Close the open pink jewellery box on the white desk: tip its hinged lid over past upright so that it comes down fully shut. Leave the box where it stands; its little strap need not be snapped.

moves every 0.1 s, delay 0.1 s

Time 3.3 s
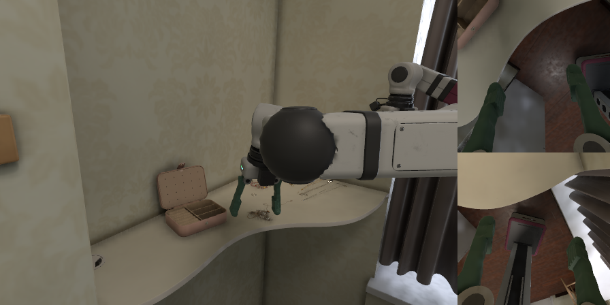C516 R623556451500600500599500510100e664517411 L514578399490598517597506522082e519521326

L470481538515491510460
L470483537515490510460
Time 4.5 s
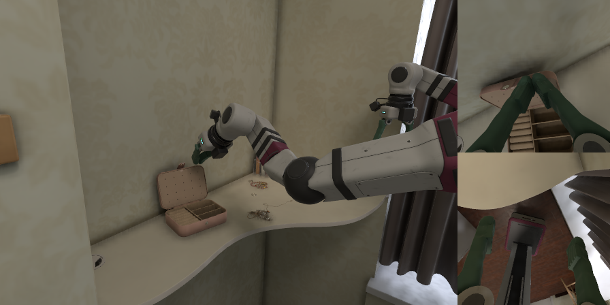C516 R623556452500600500599500510100e664517411 L475564451447564556578510561000e536548369

L489503514504498504500
L494502507
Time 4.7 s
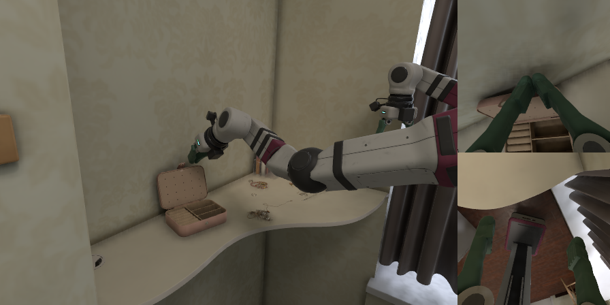C516 R623556452500600500599500510100e664517410 L473565455445561557577510563000e540545375

L498500501
hold
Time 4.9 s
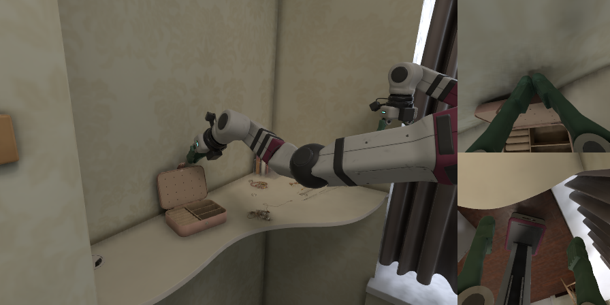C516 R623556451500600500599500510100e664517410 L472565456444559558577510563000e541544378

hold
hold
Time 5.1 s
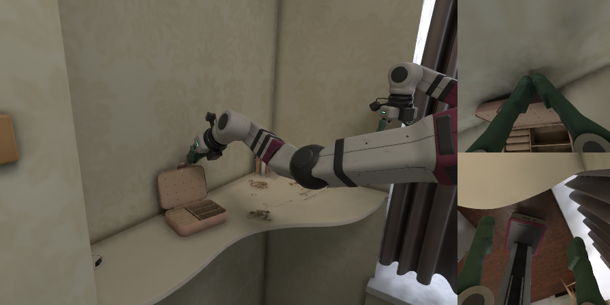C516 R623556451500600500599500510100e664517410 L472565456444559558577511563000e541544377

hold
L500501501
L499503502
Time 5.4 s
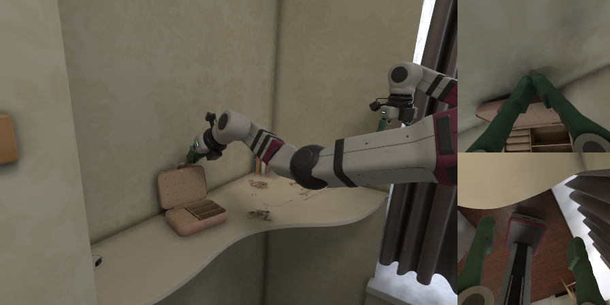C516 R623556451500600500599500511100e664517410 L472565456444559558577511564000e541544377

L499504502
L500505502
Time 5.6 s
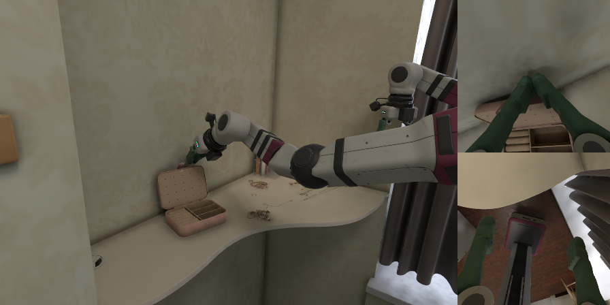C516 R623556451500600500599500510100e664517411 L471566456444559558577511564000e542544378

L500504502
L499504502
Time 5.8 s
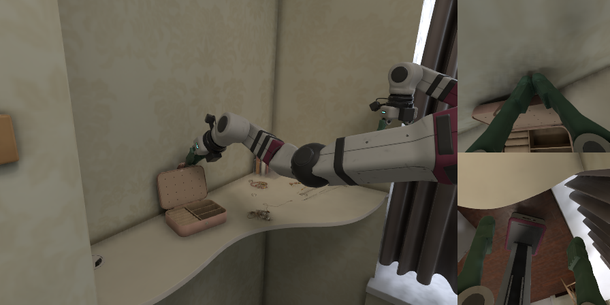C516 R623556451500600500599500510100e664517411 L471567457444559558577511563000e542544379

L499505501
L500506500
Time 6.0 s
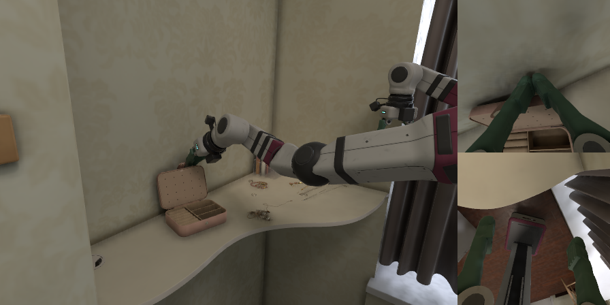C516 R623556451500600500599500510100e664517411 L471568457444559558577511563000e543543380

L501507499
L500500500
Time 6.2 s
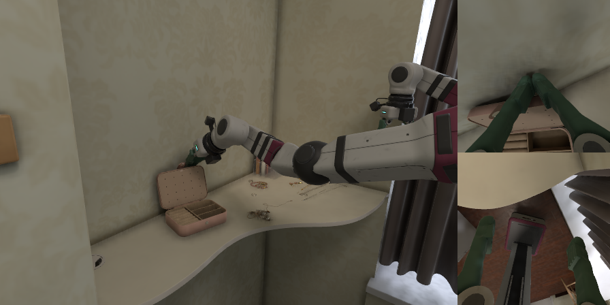C516 R623556451500600500599500510100e664517411 L471568457443558558577511563000e543543380

L500500500
hold
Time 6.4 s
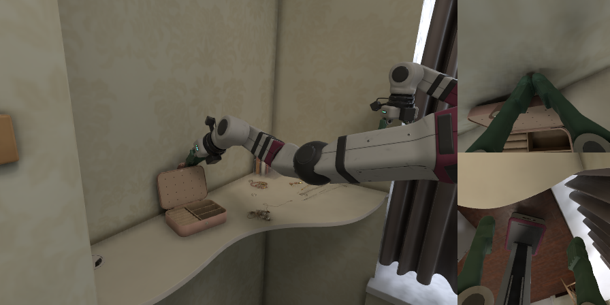C516 R623555451500600500599500510100e664517411 L471568457444559558577511564000e543543380

hold
hold
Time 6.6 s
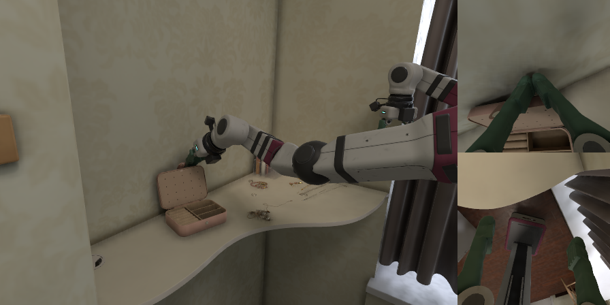C516 R623556451500600500599500510100e664517411 L471568457444559558577511563000e543543380

hold
L504498495
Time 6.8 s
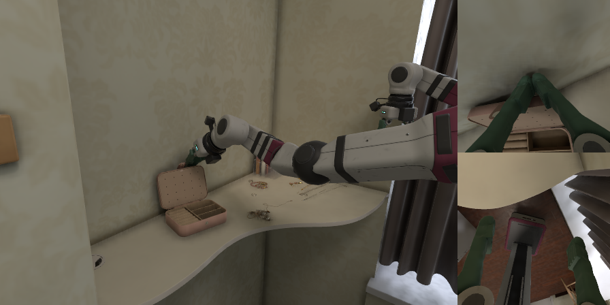C516 R623556451500600500599500510100e664517411 L471568457444559558577511564000e543543380

L508497490
L511496485
